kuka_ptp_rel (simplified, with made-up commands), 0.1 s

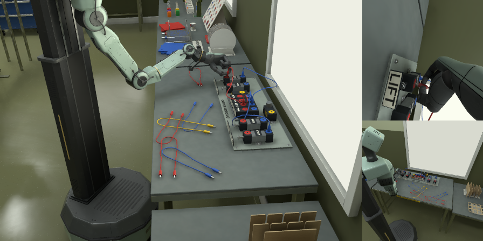R joints -64 23 84 -46 -54 -18, 535 545 75, 82 -23 -52, 32 95 8, 0, tips 21 42 128, 25 67 131, 8 54 76, -13 52 68. Torso joints 601. Base. Camera 1179 -1265 906, -40 76 -51, 89 45 -4

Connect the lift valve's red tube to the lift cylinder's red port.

SET_thumb({thumb_x 0.0, thumb_y 1.0, thumb_z -1.0})
SET_index({index_x 0.0, index_y -1.0, index_z -1.0})
